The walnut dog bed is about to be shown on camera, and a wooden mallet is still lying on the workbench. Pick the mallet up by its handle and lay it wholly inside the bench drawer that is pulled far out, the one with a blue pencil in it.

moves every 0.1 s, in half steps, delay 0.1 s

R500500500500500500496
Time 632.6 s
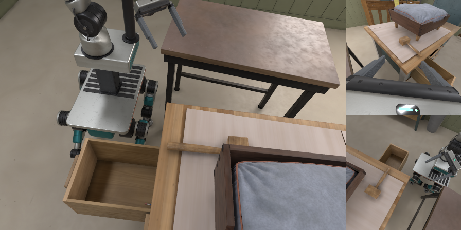C555 R514642434552554434422500438128e396569485

R504504487498498499500
R511510466496494499491
R518520435496490501500
R524526409497488503494
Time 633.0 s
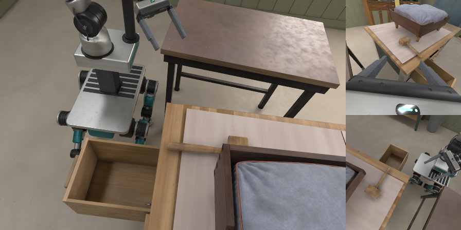C555 R515644429554553435423500436118e398569486

R528534391500488506500
R531538382504486508493
R530540377508484509500
R531542375510482509494
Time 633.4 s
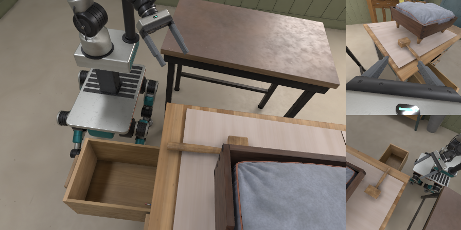C555 R520650411557556440429498430105e410566483

R524536396510484509500
R516524428508488507500
R509512457
R507502471502496501500e529498494
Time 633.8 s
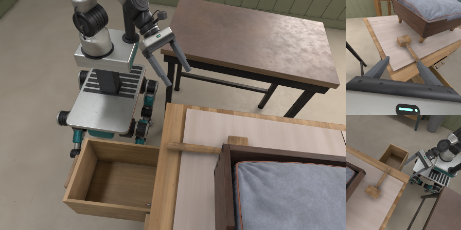C555 R524655396559561447434498425099e422564478

R508504475502496501500e532500499
R507508477504496501500e534500500
R507510477503494503500
R507508477503494503500
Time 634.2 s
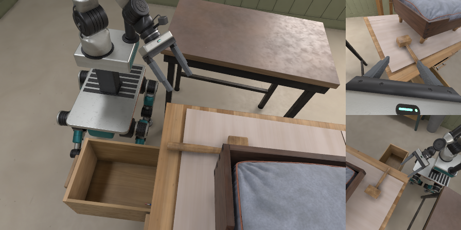C555 R525656393560562449436499423099e426564478

R505508476503494503500
R505506476
R508510467505494504493
R519520441508486507500
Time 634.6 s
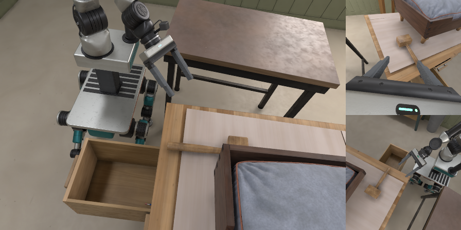C555 R526657388560564453439499421096e430564474

R526530410512478510490
R529540388513470512500
R530542384512466514493
R530546384509464518500
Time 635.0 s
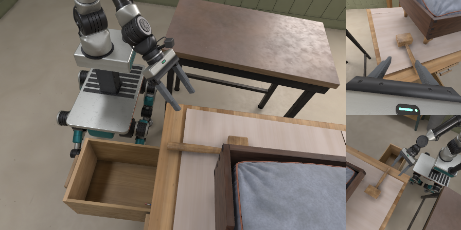C555 R531663372562571467451502413079e441568457

R531552388506462521495
R535562400505462523500
R537572415505462525500
R537576440505464525500
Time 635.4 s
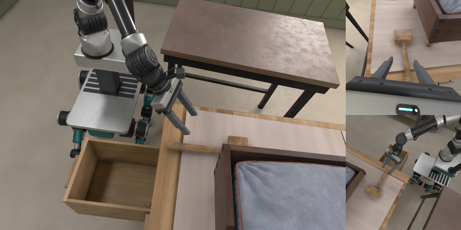C555 R537673355557580484472501404074e454580435

R534570465503468524500
R528556484502476520500
R521542494502484513500
R511524497500492508500
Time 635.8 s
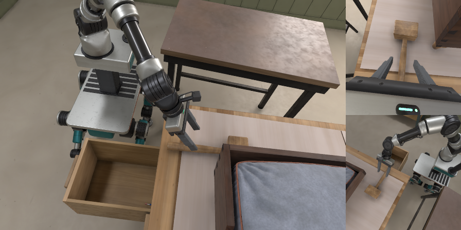C555 R541683350549587494488500401074e464592425

hold
hold
R502500501500500500500
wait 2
R509516499
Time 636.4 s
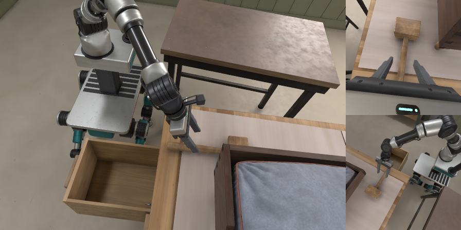C555 R542685350547588495489500401074e465593424

R518532497
R528552496
R533564496
R533564496
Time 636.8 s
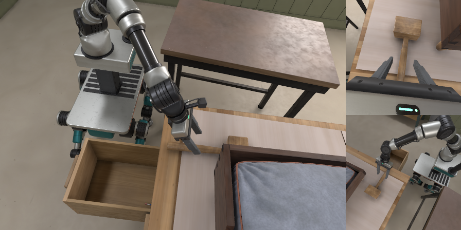C555 R545690350547588495489500401074e468597422

R528560496
R524546497
R518532497
R511520499
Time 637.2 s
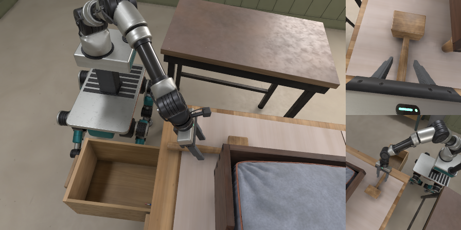C555 R550700349547588495489500401074e471603419

hold
hold
R500500500500500500460
R500500500500500500460
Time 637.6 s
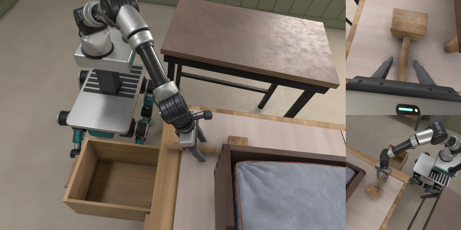C555 R551701349547588495489500401074e472603419

R500500500500500500460
R501500498500500500462
hold
hold
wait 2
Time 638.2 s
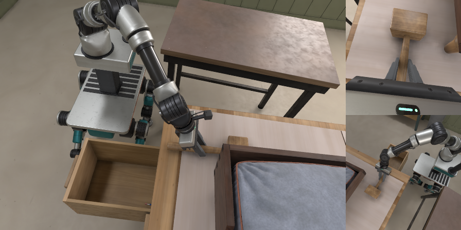C555 R551701349547588495489500401030e472603419

R500474500
R500448500
R500412500
R498394499
R500378500
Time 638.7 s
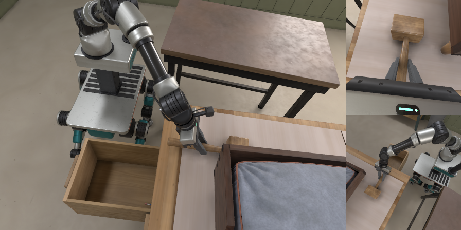C555 R551693349547588495489500401030e471600422

R498372499
R492370500
R477374499
R442400497500498500500
